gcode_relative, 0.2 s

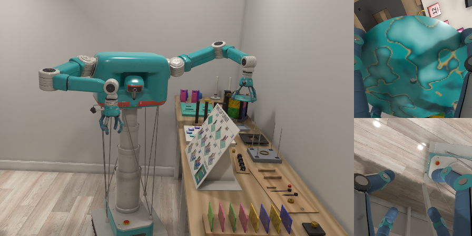R 411 -196 127, 0 0 -100, -78 62 0, 67, tips 0 -40 123, 41 0 123, 0 40 123, -40 0 123. L 321 612 236, 0 0 -100, 4 -100 0, 126, tips 0 78 119, 78 0 120, 0 -78 119, -78 0 120. Base. Camera 1932 -505 665, -88 38 -29, 38 92 6

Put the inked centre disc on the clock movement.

T1 G91 G1 X0.0 Y0.0 Z0.0 A0.0 B0.0 C0.0 S67.0
